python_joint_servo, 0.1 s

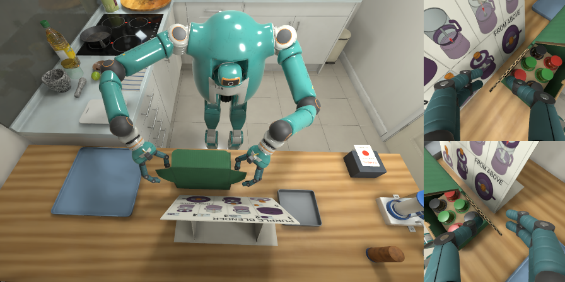R joints 70 70 -57 84 104 -55 63, 603 -261 177, 38 47 -79, 77 -64 -1, 40, tips 0 -29 146, 12 28 147, -12 28 147. L joints 63 33 -30 88 60 -77 86, 602 54 171, 39 -47 -79, -77 -64 0, 40, tips 0 29 145, 12 -28 147, -12 -28 147. Torso joints 480. Base. Camera 889 -41 882, -53 -3 -85, -4 100 -1
right.servo_j([1.220, 1.218, -0.992, 1.458, 1.808, -0.962, 1.091])
right.gripper.move(0.040)
right.move_thumb(0.000, -0.029, 0.146)
right.move_index(0.012, 0.028, 0.147)
right.move_middle(-0.012, 0.028, 0.147)
left.servo_j([1.097, 0.579, -0.530, 1.529, 1.047, -1.351, 1.508])
left.gripper.move(0.040)
left.move_thumb(0.000, 0.029, 0.145)
left.move_index(0.012, -0.028, 0.147)
left.move_middle(-0.012, -0.028, 0.147)
torso.move(0.480)
base.move(0.000, 0.000, 0.000)

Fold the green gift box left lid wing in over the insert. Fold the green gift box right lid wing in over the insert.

right.servo_j([1.201, 1.241, -0.990, 1.503, 1.788, -0.919, 1.135])
right.gripper.move(0.030)
right.move_thumb(0.000, -0.024, 0.146)
right.move_index(0.012, 0.023, 0.147)
right.move_middle(-0.012, 0.023, 0.147)
left.servo_j([1.078, 0.580, -0.526, 1.563, 1.022, -1.339, 1.549])
left.gripper.move(0.030)
left.move_thumb(0.000, 0.024, 0.145)
left.move_index(0.012, -0.023, 0.147)
left.move_middle(-0.012, -0.022, 0.147)
